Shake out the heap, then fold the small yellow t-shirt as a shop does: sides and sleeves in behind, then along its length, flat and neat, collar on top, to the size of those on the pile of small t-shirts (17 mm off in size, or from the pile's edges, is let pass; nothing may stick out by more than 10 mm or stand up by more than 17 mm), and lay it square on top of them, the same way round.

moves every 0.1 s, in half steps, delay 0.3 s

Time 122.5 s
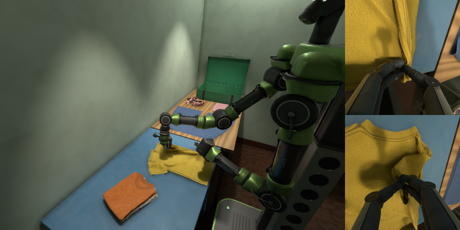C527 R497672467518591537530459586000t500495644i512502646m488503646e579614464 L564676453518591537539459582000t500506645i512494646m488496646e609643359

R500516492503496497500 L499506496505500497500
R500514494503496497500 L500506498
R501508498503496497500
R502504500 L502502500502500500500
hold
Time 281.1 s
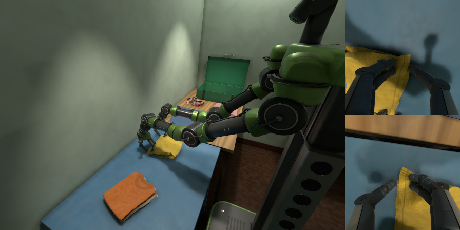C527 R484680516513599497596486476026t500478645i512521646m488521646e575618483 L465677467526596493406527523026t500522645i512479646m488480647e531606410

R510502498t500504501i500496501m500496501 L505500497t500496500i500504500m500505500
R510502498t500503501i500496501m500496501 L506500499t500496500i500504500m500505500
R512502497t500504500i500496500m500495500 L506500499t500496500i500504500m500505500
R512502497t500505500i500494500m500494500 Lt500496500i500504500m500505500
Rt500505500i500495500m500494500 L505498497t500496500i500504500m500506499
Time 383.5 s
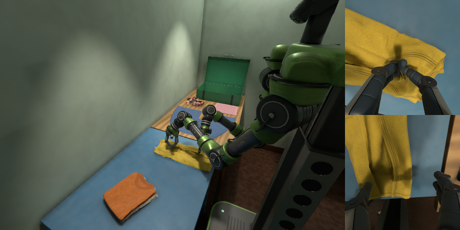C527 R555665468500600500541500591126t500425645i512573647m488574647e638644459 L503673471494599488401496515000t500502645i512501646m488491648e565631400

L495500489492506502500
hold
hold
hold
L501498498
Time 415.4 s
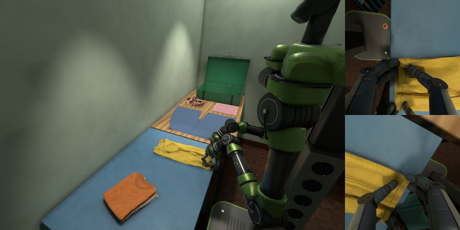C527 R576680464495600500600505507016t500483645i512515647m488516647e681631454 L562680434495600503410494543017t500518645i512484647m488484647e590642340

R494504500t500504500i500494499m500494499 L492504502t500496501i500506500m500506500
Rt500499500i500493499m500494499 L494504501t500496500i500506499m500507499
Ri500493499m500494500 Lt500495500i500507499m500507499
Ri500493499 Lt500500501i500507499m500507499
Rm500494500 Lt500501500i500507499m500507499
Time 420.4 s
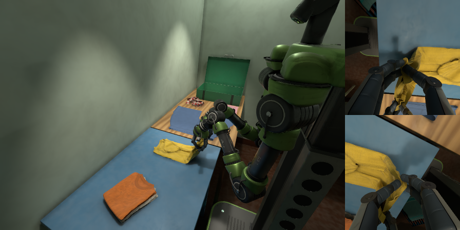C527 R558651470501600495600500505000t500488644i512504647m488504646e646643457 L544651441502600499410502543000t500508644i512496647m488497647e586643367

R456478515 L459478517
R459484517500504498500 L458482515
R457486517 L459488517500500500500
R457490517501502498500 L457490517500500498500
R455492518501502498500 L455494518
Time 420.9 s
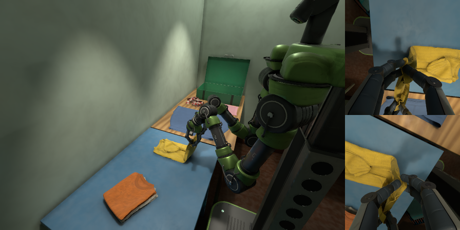C527 R548645474501600495600499503000t500488644i512504647m488504646e632644461 L534645445503600498409503542000t500508644i512496647m488497647e580642377

R455494518 L455494518500500498500
R455496518500502498500 L455494518500498498500
R457496517500502498500 L455496518
R457496517500502498500 L455496518500500498500
R455496518500502498500 L457498517500500498500
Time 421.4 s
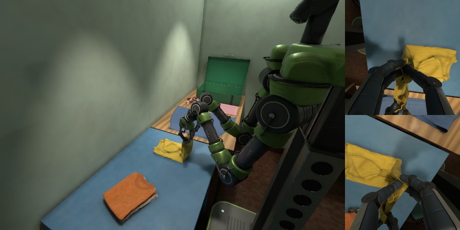C527 R538644478503600495600497501000t500491643i512503647m488503646e619642464 L524644449505600498409505542000t500508644i512496647m488497647e574640384

R455500518500502498500 L457500517
R457504517500502498500 L457502517500498498500
R457508517500502498500 L457508517
R457510517500502498500 L457510517500500498500
R457516517500504498500 L456516515
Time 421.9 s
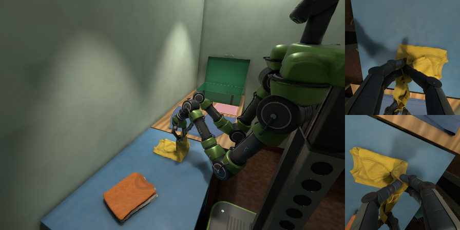C527 R528643482506600494600494500000t500491643i512503647m488503646e609640467 L514643453506600497409507541000t500508644i512496647m488497647e568637390

R456518515 L456518515500500498500
R460520514501502498500 L458522515
R462520514501502498500 L462522514500500498500
R464522513 L466522513498500499500
R466524513500502498500 L466522513
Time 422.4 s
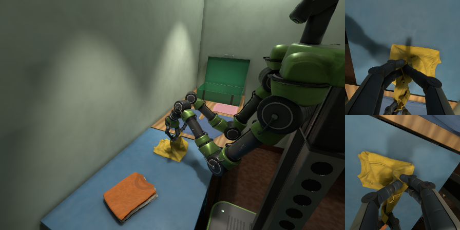C527 R519646486507599493600492498000t500491643i512503647m488503646e602637469 L505646457508600496409509541000t500508644i512496647m488497647e562634393

R468526512500502498500 L468524512500498498500
R470528512500502498500 L470528512
R472530511500502498500 L472530511500500498500
R473530509500502498500 L472530511500500498500
R475530508500502498500 L475530508
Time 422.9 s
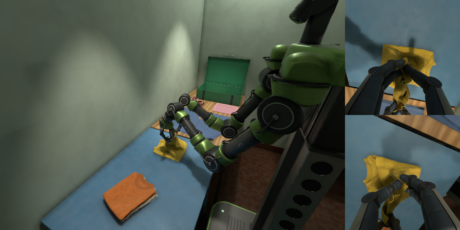C527 R510652490510599493599490496000t500491643i512503647m488503646e597635471 L496652461510599495409512540000t500508644i512496647m488497647e558631396

R477528508 L477530508500500498500
R481528507500500498500 L481528507
R483526506 L483526506
R485526506 L487526505500500500500
R487524505500502500500 L486524503
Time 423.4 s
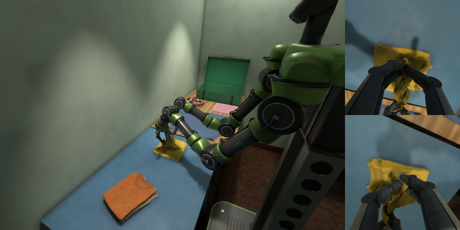C527 R504659492512599492599488495000t500491643i512503647m488503646e593633472 L490659463512599494409514540000t500508644i512496647m488497647e555629398

R489524505 L486524503500500498500
R488524503 L488524503
R490522502500500498500 L491522504
R492520502t500523487 L493520504
R496512501 L496514501
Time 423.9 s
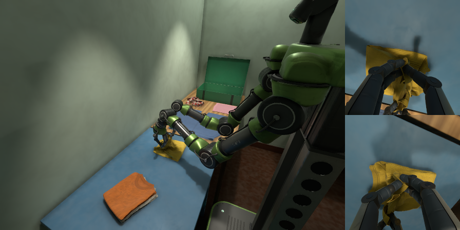C527 R501665494513599492599487494000t500491643i512503647m488503646e591632473 L487665464513599493409515540000t500508644i512496647m488497647e553628399

R500506500
hold
hold
hold
hold
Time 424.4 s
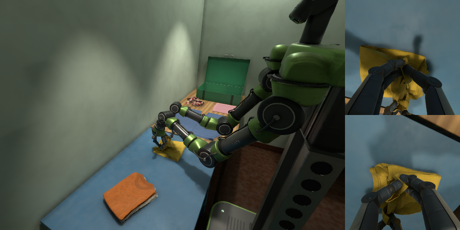C527 R499669494514599491599486494000t500491643i512503647m488503646e590631474 L485669465514599493410515540000t500508644i512496647m488497647e552627399

hold
hold
R502496500 L503496497
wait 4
R511484493 L509484496
R522468488500500502500 L518468491
R531458486500498502500 L526458489
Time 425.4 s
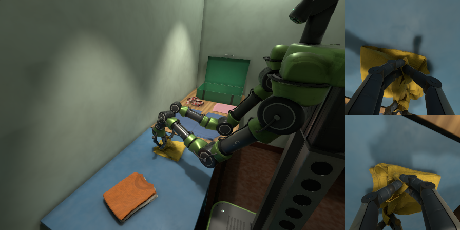C527 R499669494513599491599486494000t500491643i512503647m488503646e590631474 L486669465513599494410515540000t500508644i512496647m488497647e552627399

R535458485501498504500 L530456486500500502500
R535460485 L532460488
R535462483500498502500 L534464487500500502500
R537466482502498501500 L536466487500500502500
R539468482 L535468485
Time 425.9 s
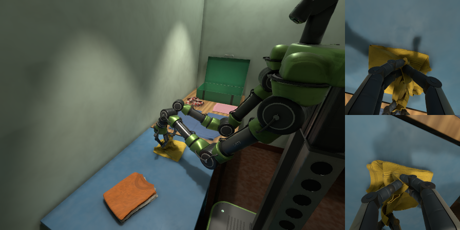C527 R504663492512599492599488495000t500491643i512503647m488503646e593633472 L489663463513599494409514540000t500508644i512496647m488497647e554629398

R541472483500498502500 L539470482500500502500
R543472483500498502500 L541472481
R545474482500498502500 L545474482500500502500
R547474480500498502500 L547474482500500502500
R547476480500498502500 L547476480
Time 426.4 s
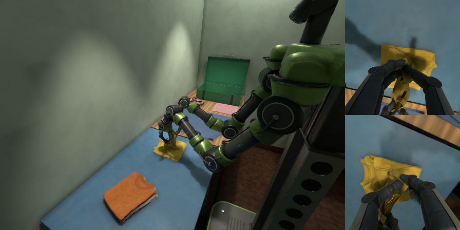C527 R511655489510599493599490496000t500491643i512503647m488503646e598636470 L497655460511599494409513540000t500508644i512496647m488497647e558631396

R548480479499496504500 L548480479500502502500
R548484479 L548484479502502501500
R549488481 L550488479502502501500
R549494481500498502500 L548492479500500502500
R548498479 L548498479500500502500
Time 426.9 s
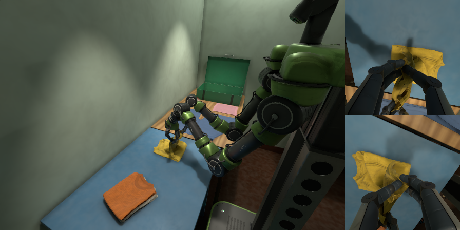C527 R521650485508599494600492498000t500491643i512503647m488503646e606639468 L506650456509599495409511540000t500508644i512496647m488497647e564635392

R547500480500498502500 L547500480500500502500
R547500480500498502500 L547502480501500504500
R547502480501496504500 L547502480
R547504480 L547504480500500502500
R547506480 L548506479
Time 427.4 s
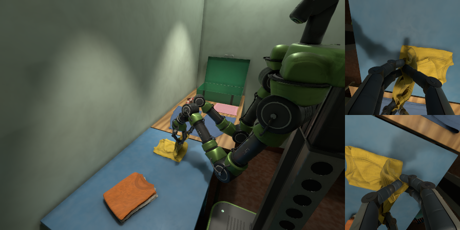C527 R532649481506600494600494500000t500491643i512503647m488503646e615641465 L517649452508600496409508541000t500508644i512496647m488497647e570638387

R545508480500498502500 L545508480500502502500
R531506486 L531506486
hold
hold
hold
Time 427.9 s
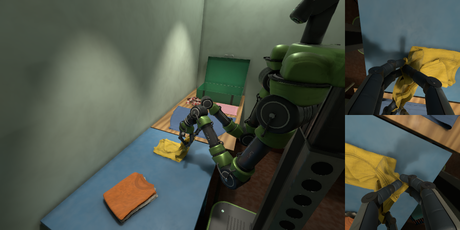C527 R541650477504600494600496501000t500491643i512503647m488503646e626643462 L526650448506600497409507541000t500508644i512496647m488497647e576641380

hold
hold
hold
hold
hold
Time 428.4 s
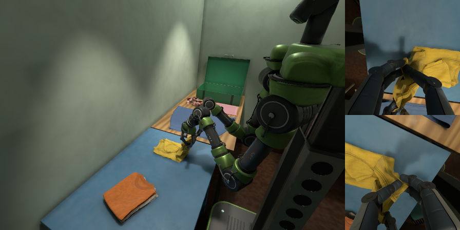C527 R543651476503600494600497502000t500491643i512503647m488503646e628643462 L529651447505600497409506542000t500508644i512496647m488497647e578641379

R487494505 L489494505
R472488511500502498500 L476488510501500498500
R461486516 L465486515
R459488519499502496500 L460488514500498498500
R459490517500502498500 L460490514
R461492516500502498500 L462492514500500498500
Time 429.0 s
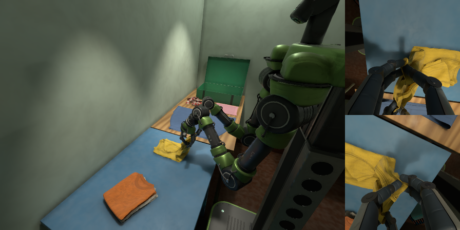C527 R542650476504600494600496502000t500491643i512503647m488503646e625643462 L527650448506600497409506542000t500508644i512496647m488497647e576641380

R463494516500502498500 L462494514
R463496516501502498500 L462496514500500498500
R460500514501502498500 L460500514
R460502514500504498500 L460504514500498498500
R460508514499504496500 L458508515500498498500
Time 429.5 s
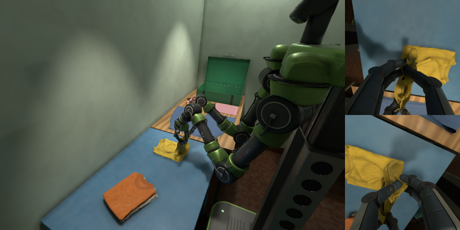C527 R533648480506600493600494500000t500491643i512503647m488503646e615641466 L519648451507600497409508541000t500508644i512496647m488497647e571638386

R462512514 L456512515499498496500
R462516514499502496500 L457516517499500496500
R464518513499502496500 L459518517499500496500
R464520513499502496500 L460518514500500498500
R468520512499504496500 L464520513500500498500
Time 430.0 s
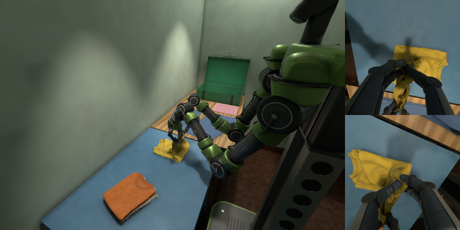C527 R523649484509599493600491498000t500491643i512503647m488503646e606639468 L509649455510599496409511540000t500508644i512496647m488497647e565635391

R471520509 L468520512500500498500
R475522508500502498500 L471522509
R477522508 L471522509500500498500
R477522508501502498500 L473524509
R479524507 L475524508498498499500
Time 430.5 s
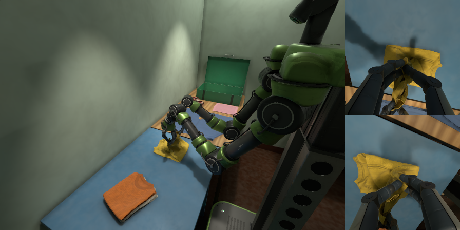C527 R516653487512599492599488496000t500491643i512503647m488503646e600636470 L501653459512599495409513540000t500508644i512496647m488497647e560632394

R481526507500502498500 L477524508498498499500
R483526506500500498500 L479524507500500498500
R485524506500502498500 L481524507500500498500
R486522503500502498500 L483524506500500498500
R488522503499502496500 L485522506499500496500
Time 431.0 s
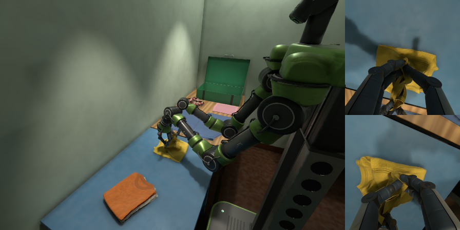C527 R510660489514599492599486495000t500491643i512503647m488503646e597635471 L494660461514599493409516539000t500508644i512496647m488497647e556630397

R488522503 L485522506
R489520505499500496500 L487520505499500496500
R491520504 L488520503
R492518502500500498500 L490518502500500498500
R498514500500500498500 L494512501
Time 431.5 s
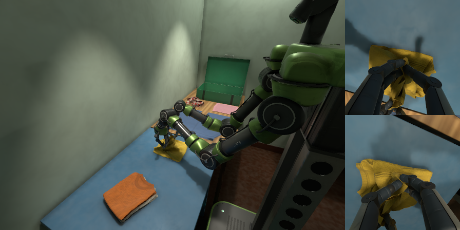C527 R507665490516598490598483494000t500491643i512503647m488503646e595634472 L490665463517598492410519539000t500508644i512496647m488497647e553628398

hold
L500500498
hold
hold
R498498499 L498500500
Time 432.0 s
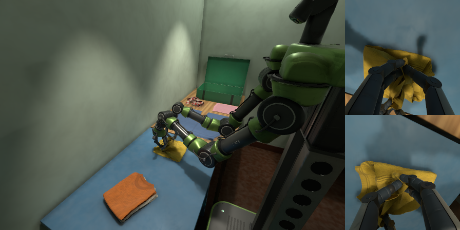C527 R505669491518598490598481494000t500491643i512503647m488503646e593633472 L488669464519598492410520539000t500508644i512496647m488497647e552627399

R496500499 L492502502498500500500
R494500501 L488502501
R496502501 L488500501
R496500501 L488500501
R496500501 L490500501500500500500
R496500501 L488502501
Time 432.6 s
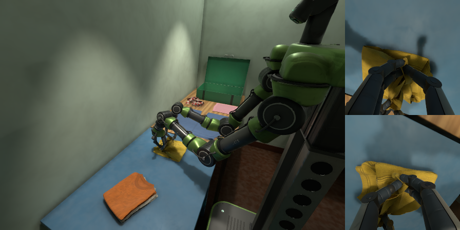C527 R505669492518598490598481494000t500491643i512503647m488503646e593633472 L486669464519598491410521539000t500508644i512496647m488497647e551626400

R496502501498498500500 L490502501
hold
L498498499500500500500
L500498498
hold
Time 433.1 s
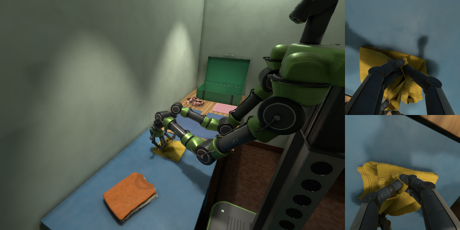C527 R504670492518598490598481494000t500491643i512503647m488503646e592632473 L484670464519598491410521539000t500508644i512496647m488497647e549625401

R501498498
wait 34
R502500500502500501500t500520489i500481489m500484491 L502500500500500502500t500477487i500518490m500518490
R502502500503502503500t500508496i500496495m500498496 L502504500501500504500t500491494i500504495m500504495
R500504500503502505500t500492501i500513499m500514500 L502506500503500505500t500508500i500488499m500488499
R500504500503500505500t500486502i500519500m500519501 L500504500503500505500t500515501i500483500m500482500
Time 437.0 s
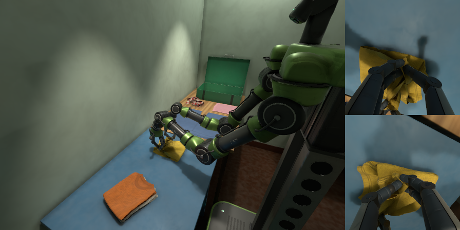C527 R503670492518598489598481495000t500491643i512503647m488503646e591632473 L483670464519598491410521539000t500508644i512496647m488497647e548624401

R498504500503500505500t500483503i500519501m500519502 L500504500503500505500t500518503i500482501m500482501
R498504500503500505500t500491502i500511501m500511501 L500504500503500505500t500510502i500490501m500489501
R498502500504500507500t500497501i500504500m500503500 L500504500504500507500m500496501
R498502500504500509500 L500502498504500509500
R498502500505500511500t500501500i500499500 L500502498505500511500t500499500m500501500
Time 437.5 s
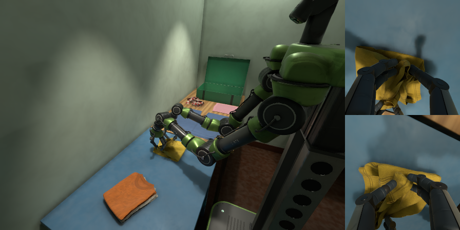C527 R503671492515599491599485494027t500477645i512521646m488521646e593633472 L483671465515599493410517539026t500522645i512479646m488479646e550625400

R498502500505500513500 L500502498505500513500
R496502501505500513500 L500502498505500513500
R494502501505500513500 L498502500505500513500
R493502504505500513500 L498502500507500513500
R489502505505502513500 L494504501507500513500
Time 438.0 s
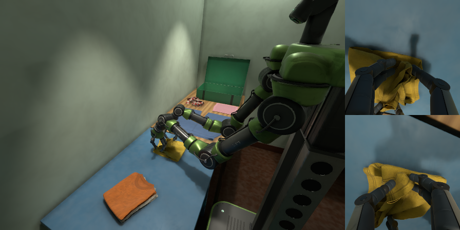C527 R502672493507600495600493494029t500477646i512522647m488522646e596634471 L482672465508600496409509540029t500523646i512478646m488478647e552628398

R487504505505502513500 L492502502507500513500
R483504506503502514500 L488504503505500513500
R482504509504502516500 L487504505505500513500
R480504511504502516500 L485502506506500515500
R480504511506500515500 L485502506508500515500
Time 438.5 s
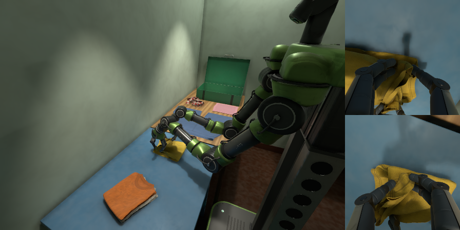C527 R499673494498600499600502493028t500477646i512522647m488522646e599636470 L481673465499600501408499540029t500523646i512478646m488478647e556631395

R478504510506500515500 L483502506508500515500
R478502510504500516500 L483502506507500513500
R478502510503502514500 L483502506505500513500
R480502509502502510500 L485502506
R480502509501502506500 L485502506501500506500
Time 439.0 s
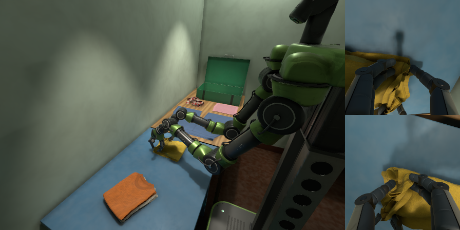C527 R494674497486599502599514492028t500477646i512522647m488522646e601637470 L476674467488599506409486539029t500523646i512478646m488478647e557632394

R480500509501502504500 L483500506503500503500
R480500509501500504500 L483500506
R480498509501500504500 L485500506501500504500
R480500509 L485500506
R480498509499502502500 L485498508
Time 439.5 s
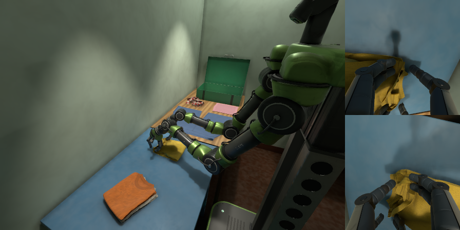C527 R489674499480598504598520491028t500477646i512522647m488522646e600636471 L472674469482598509410480539029t500523646i512478646m488478647e557632394

R478500510499502504500 L484498508502500501500
R478500510 L484498508
R482500509 L485500506502500501500
R487496505 L491498504
L496498501500500502500
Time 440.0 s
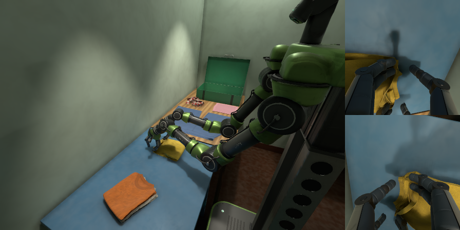C527 R484675501478597504597522491028t500477646i512522647m488522646e596634472 L469675471481598509410479539029t500523646i512478646m488478647e555630396

hold
hold
hold
R500490500500500498500t500496500i500504500m500504500 L500490500500500498500t500504500i500496500m500496500
R500482502499500496500t500487500i500513500m500512500 L500480500497500497500t500512500i500488500m500488500
R500476502499500494500t500485500i500516500m500515500 L498474500497500495500t500515500i500485500m500485500
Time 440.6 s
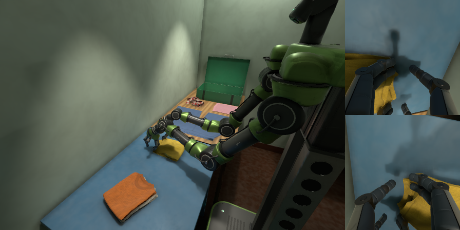C527 R481675502477597504597523491028t500477646i512522647m488522646e594633473 L467675472480597510411478539028t500523646i512478646m488478647e553629397

R500476502499500494500i500512500 L500474500497502495500
R500476502499500494500 L500476500496500493500
R500478500499500494500 L500478500496500493500
R502480500498500492500 L501480498496500493500
R505482497498500492500 L505482497496502493500m500499500
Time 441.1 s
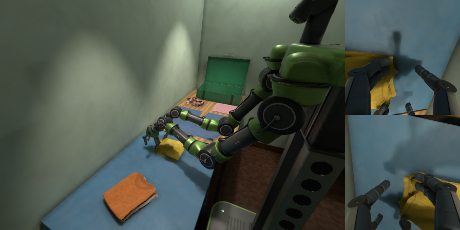C527 R481672503480598503597520490055t500463646i512536647m488535646e592632474 L467672472483598508410481539055t500537646i512464646m488465647e552628398

R509482496498502492500 L509482496498502492500
R513484495498502492500 L513484495498502492500
R517484494498502492500 L516486492497500495500
R520486491498500492500 L520486491497500495500
R524488490498500492500 L524488490496502493500
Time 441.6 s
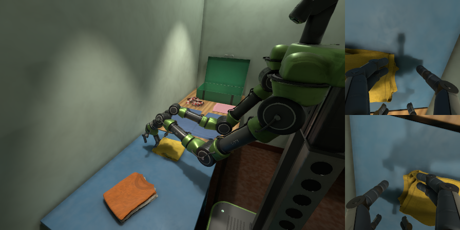C527 R482668503485599501598515490059t500461646i512538647m488537646e589630474 L467667472488599505409487540059t500538646i512462646m488462647e550626400

R528488487496500493500 L528488489496502493500
R530490486496502493500 L530490486496502493500
R530490486498502492500 L530492486496500493500
R522494490 L522494490
hold
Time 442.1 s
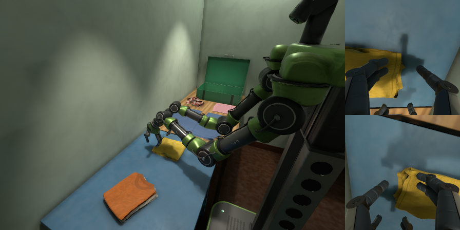C527 R486665501491600500599509489059t500461646i512538647m488538646e589631474 L471665470493600503409493542059t500539646i512462646m488462647e550626400

hold
hold
R497508495499498494500t500497500i500503500m500503500 L500508500499500494500t500497500i500504500m500504500
R494516491499498490500 L502516501498500490500t500493499i500505500m500505500
R491522490499498488500t500497500i500503500m500503500 L503522503495500489500t500497500i500503500m500503500
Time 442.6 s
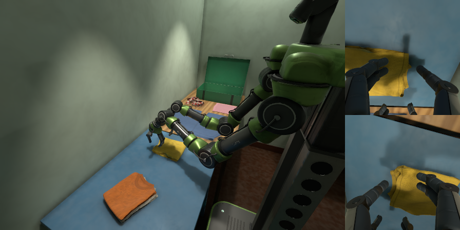C527 R490664499495600499599505488059t500461646i512538647m488538646e591632473 L476664468496600501409496542059t500539646i512462646m488462647e552627399

R491522490501498487500 L501524504495500487500t500491498i500507499m500507499
R492522492501498487500 L501522504495500487500t500501500i500501500m500501500
R494520491501498487500 L500520502495500487500i500499500m500499500
R497520495501498487500 L502518501495500489500
R497518497499498488500 L502518500495500489500
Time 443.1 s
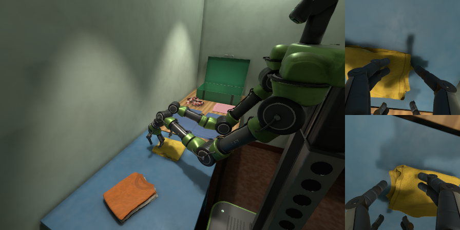C527 R489668498502600498599498489065t500458646i512541647m488540646e587629474 L476668469503600499409503542049t500533645i512467646m488467647e549625401

R498516499500500492500 L502518500
R500516498 L500516500499500496500
R501516498 L501516498
R501516498 L501514498
R501514498 L501514498
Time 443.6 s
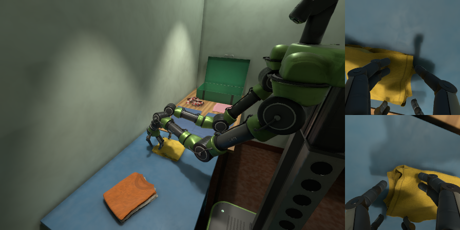C527 R488672497511599498599489491066t500458646i512541647m488541646e582626474 L476672469512599495410513541051t500535645i512466646m488466646e546622403

R501514498 L502514500
R502512500 L502514500
R502512500 L502512500
R502510500 L501510498
R502510500 L501508498
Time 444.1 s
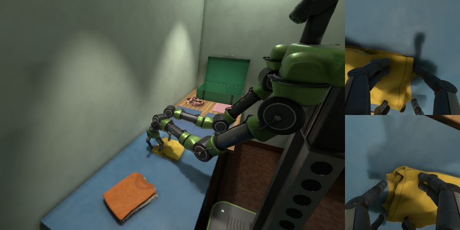C527 R488676497511599499599488490066t500458646i512541647m488541646e582626474 L476676469513599495410514541052t500535645i512466646m488466646e546622403

L501506498
hold
hold
hold
Rm500500501
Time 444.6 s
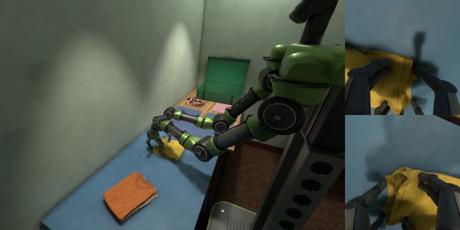C527 R488679497511599498599488490066t500458646i512541647m488541646e583626474 L476678469512599495410514541052t500535645i512466646m488466646e546622403

R501500498
R501502498 L502502500
L502504500
R502504500 L502506500
L501506498
R502502500 L503506497
R502502500 L503508497
Lt500501500
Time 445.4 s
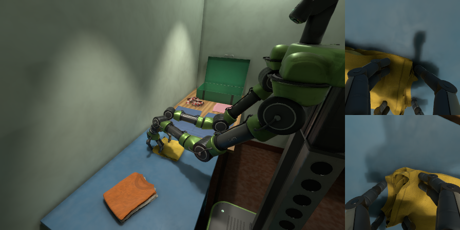C527 R488679497511599499599488490066t500458646i512541647m488541647e583626474 L476679470512599495410514541052t500535645i512466646m488466646e546622403

Rm500500499
Lm500500501
hold
hold
Lt500502501
hold
